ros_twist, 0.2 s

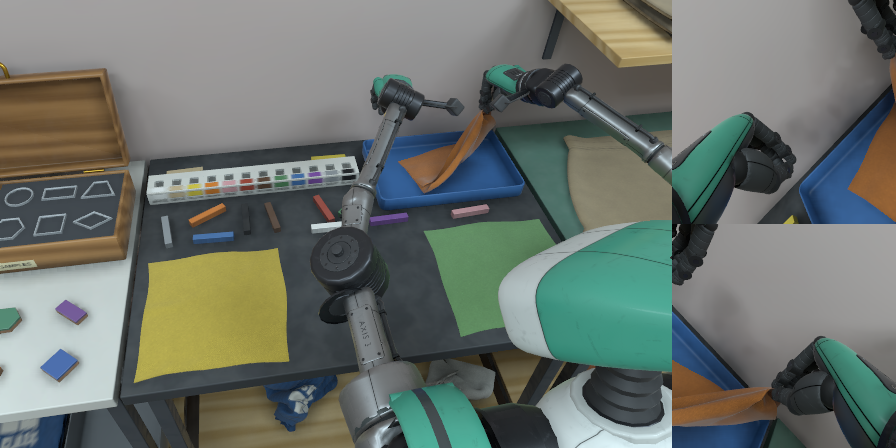R 841 -167 943, 39 -1 -92, 90 23 38, 0, tips 15 39 125, 21 50 125, 5 46 125, -12 47 122, -28 49 110. L 845 40 942, 38 -1 -93, -89 28 -36, 0, tips 14 -43 123, 22 -51 125, 3 -50 125, -13 -51 122, -28 -53 110. Base. Camera -73 355 1593, 68 -14 -72, -20 -98 1

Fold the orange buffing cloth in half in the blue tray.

right_twist: {linear: {x: 0.043, y: -0.003, z: 0.028}, angular: {x: -0.02, y: -0.14, z: 0.00}}
right_gripper: {position: 0.000}
right_thumb: {thumb_x: 0.000, thumb_y: 0.000, thumb_z: 0.000}
right_index: {index_x: 0.000, index_y: 0.000, index_z: 0.000}
right_middle: {middle_x: 0.000, middle_y: 0.000, middle_z: 0.000}
right_ring: {ring_x: 0.000, ring_y: 0.000, ring_z: 0.000}
right_little: {little_x: 0.000, little_y: 0.000, little_z: 0.000}
left_twist: {linear: {x: 0.046, y: 0.001, z: 0.030}, angular: {x: 0.02, y: -0.15, z: -0.01}}
left_gripper: {position: 0.000}
left_thumb: {thumb_x: 0.000, thumb_y: 0.000, thumb_z: 0.000}
left_index: {index_x: 0.000, index_y: 0.000, index_z: 0.000}
left_middle: {middle_x: 0.000, middle_y: 0.000, middle_z: 0.000}
left_ring: {ring_x: 0.000, ring_y: 0.000, ring_z: 0.000}
left_little: {little_x: 0.000, little_y: 0.000, little_z: 0.000}
cmd_vel: {linear: {x: 0.000, y: 0.000}, angular: {z: 0.00}}
